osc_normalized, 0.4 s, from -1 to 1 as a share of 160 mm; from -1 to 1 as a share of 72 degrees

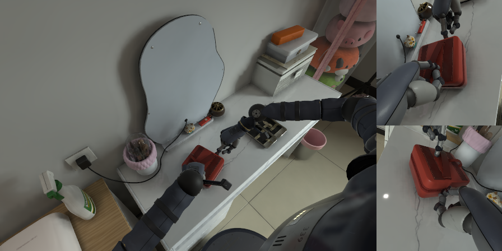R 435 -227 21, -10 13 -99, 42 90 8, 0, tips 33 78 94, 27 109 122, 5 40 64, -10 38 59, -22 37 54. L 391 -13 79, -9 6 -99, -71 70 11, 0, tips 33 -78 95, 29 -112 121, 6 -40 64, -10 -38 59, -22 -37 55. Camera 175 179 810, 49 -36 -79, -62 -78 -3

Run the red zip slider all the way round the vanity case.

[0.046, 0.081, -0.005, 0.019, 0.034, -0.216, 0.99, 0.000, 0.000, 0.000, 0.008, 0.006, 0.001, 0.000, 0.000, 0.000, 0.000, 0.000, 0.000, 0.000, 0.000, 0.000, 0.000, -0.001, 0.000, 0.000, 0.000, 0.000, 1.00, 0.000, 0.000, 0.000, 0.000, 0.000, 0.000, 0.000, 0.000, 0.000, 0.000, 0.000, 0.000, 0.000, 0.000, 0.000]
